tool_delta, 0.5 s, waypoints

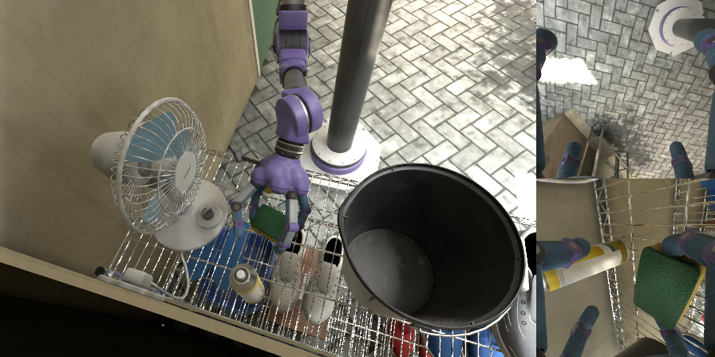R -55 662 235, -30 67 -68, 84 53 15, 118, tips 0 -68 179, 70 -1 179, -1 70 179, -67 0 179. L 676 318 734, 0 100 0, -100 0 -2, 195, tips 0 110 179, 110 0 179, 0 -110 179, -110 0 179. Camera 759, -7 87 49, 100 8 0

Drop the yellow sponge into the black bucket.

R499500501500500500496t500500500i494504500m503495499r500500500
